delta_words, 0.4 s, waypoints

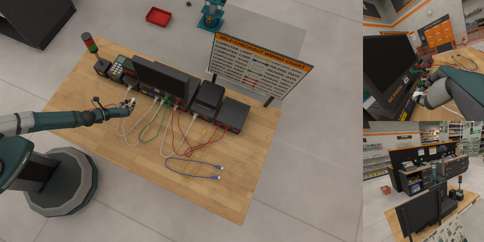R -268 1085 509, 39 44 81, 90 0 -44, 3, tips 16 35 124, 16 60 126, 7 45 63. Base. Camera 2088, 0 94 35, 100 0 0

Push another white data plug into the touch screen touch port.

R right 88 up 4 away 1 tipnear 1 cw 2 tipleft 1 close 3t502517494i503483494m500500501 B500500500
